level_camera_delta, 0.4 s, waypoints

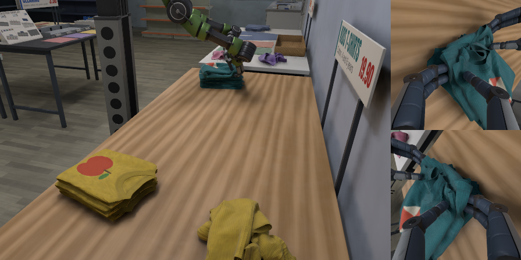R 209 409 1511, 10 76 64, 63 45 -63, 28, tips 0 -23 145, 12 22 147, -12 22 147. L 210 409 1664, 8 76 -64, -65 -45 -62, 27, tips 0 23 145, 12 -22 147, -12 -21 146. Base. Camera 504, 0 45 89, 100 0 0

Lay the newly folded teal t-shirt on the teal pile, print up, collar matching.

R511500487498500500492t500505499i500496499m500495499 L512500514501500500496t500499501i500501500m500500501 B500500500
